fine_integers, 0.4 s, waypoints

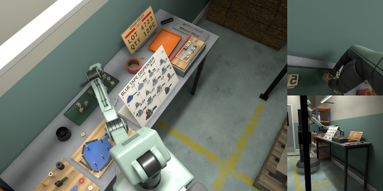R 821 -264 903, -4 -21 -98, 93 -36 4, 11, tips 19 35 149, 21 77 150, 8 53 89, -13 48 80. Base. Camera -93 104 2296, 39 -31 -87, -65 -76 -2
82126,-26446,90292,24621,16865,-2250,1063,1899,3526,14906,2069,7728,15030,827,5270,8934,-1332,4824,7980,0,0,0

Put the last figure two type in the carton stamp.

82126,-26446,88692,24570,16862,-2259,782,1899,3826,14906,2069,7528,15030,819,5189,8978,-1329,4801,7898,11,0,8
